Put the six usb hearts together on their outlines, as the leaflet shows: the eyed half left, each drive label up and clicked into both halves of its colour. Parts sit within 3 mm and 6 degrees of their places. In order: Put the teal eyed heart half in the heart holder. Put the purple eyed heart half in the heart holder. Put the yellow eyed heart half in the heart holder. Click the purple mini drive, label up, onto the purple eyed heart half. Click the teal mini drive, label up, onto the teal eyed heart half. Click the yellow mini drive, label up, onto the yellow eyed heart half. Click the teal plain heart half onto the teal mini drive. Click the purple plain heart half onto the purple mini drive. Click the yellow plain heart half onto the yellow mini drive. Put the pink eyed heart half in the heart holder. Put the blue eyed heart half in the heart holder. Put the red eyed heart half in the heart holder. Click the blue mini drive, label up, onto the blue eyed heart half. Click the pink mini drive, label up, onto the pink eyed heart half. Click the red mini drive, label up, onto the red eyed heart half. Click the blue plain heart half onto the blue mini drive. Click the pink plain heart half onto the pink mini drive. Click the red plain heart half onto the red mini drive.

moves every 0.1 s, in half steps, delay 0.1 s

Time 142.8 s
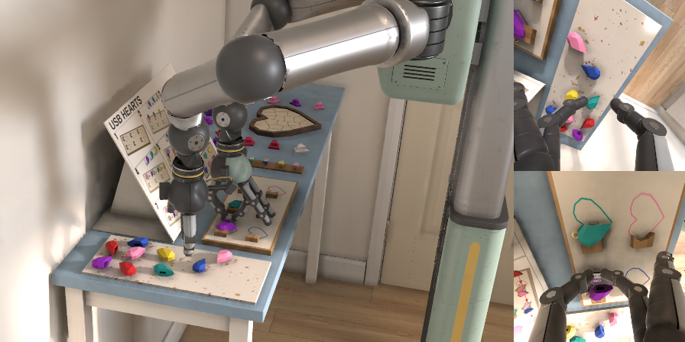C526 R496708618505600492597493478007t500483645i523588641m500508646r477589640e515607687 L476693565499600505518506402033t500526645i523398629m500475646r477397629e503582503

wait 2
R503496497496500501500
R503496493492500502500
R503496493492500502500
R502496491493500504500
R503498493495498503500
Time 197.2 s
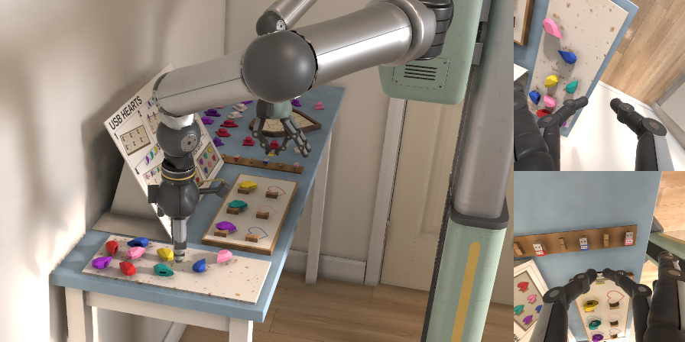C526 R518699688504599488597494478007t500488644i523589640m500512646r477588640e556590750 L472687549499600505518505402033t500526645i523398629m500475646r477397629e512578493

R453516422506502499500i500496502
R467524436i500495503r500497502
R481528451502500500500
R489526470e470516466
R495522479e480510476
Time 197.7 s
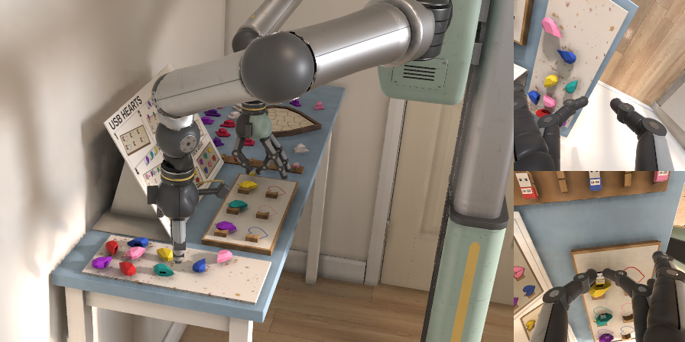C526 R508705670505600492597493477007t500488644i523583643m500512646r477582644e536596734 L472687549499600505518505402033t500526645i523398629m500475646r477397629e512578493

R500514490r500501499
R501506496
hold
R502498500r500499500
hold
Rr500497501
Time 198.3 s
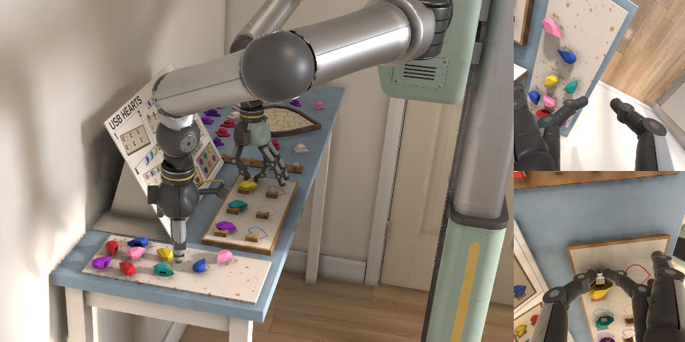C526 R507708668505600492597493477007t500488644i523582644m500512646r477581644e533598730 L472687549499600505518505402033t500526645i523398629m500475646r477397629e512578493

Rr500497501
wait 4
R500498498502498500500
R499496496504498499500
R499496496
R499498496502498500500
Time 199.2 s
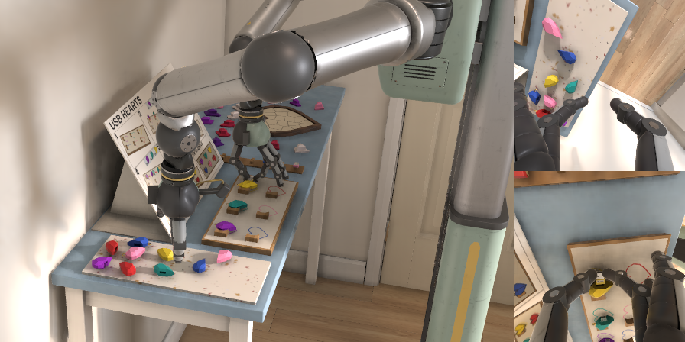C526 R507707667506600493597493477007t500488644i523582644m500512646r477578645e532598729 L472687549499600505518505402033t500526645i523398629m500475646r477397629e512578493

R499502496
R502502498
R502502498
R501500496498500502500
R501500494497500503500
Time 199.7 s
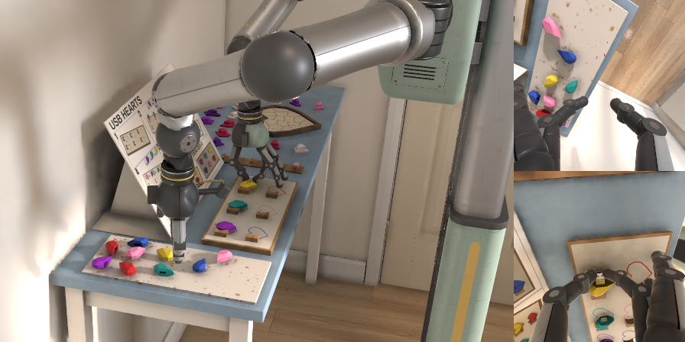C526 R506708666506600494597493478007t500488644i523582644m500512646r477578645e530598727 L472687549499600505518505402033t500526645i523398629m500475646r477397629e512578493

R501500496496500501500
R502498498496500501500
R502498500
hold
hold
